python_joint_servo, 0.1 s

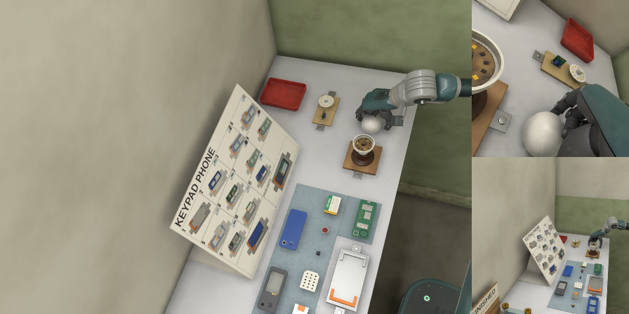R joints 108 96 -94 122 -103 71 -148, 440 -375 17, 1 0 -100, 100 -6 1, 45, tips 14 6 125, 15 88 126, 6 43 72, -10 40 62, -22 40 56. Torso joints 464. Base. Camera 249 381 1148, 39 -38 -84, -87 -45 -20
arm.servo_j([1.892, 1.670, -1.641, 2.134, -1.801, 1.238, -2.583])
arm.gripper.move(0.045)
arm.move_thumb(0.014, 0.006, 0.125)
arm.move_index(0.015, 0.088, 0.126)
arm.move_middle(0.006, 0.043, 0.072)
arm.move_ring(-0.010, 0.040, 0.062)
arm.move_little(-0.022, 0.040, 0.056)
torso.move(0.464)
base.move(0.000, 0.000, 0.000)

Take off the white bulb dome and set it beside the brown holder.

arm.servo_j([1.910, 1.656, -1.605, 2.120, -1.770, 1.283, -2.593])
arm.gripper.move(0.046)
arm.move_thumb(0.014, 0.005, 0.125)
arm.move_index(0.015, 0.089, 0.126)
arm.move_middle(0.006, 0.044, 0.074)
arm.move_ring(-0.010, 0.040, 0.065)
arm.move_little(-0.022, 0.040, 0.058)
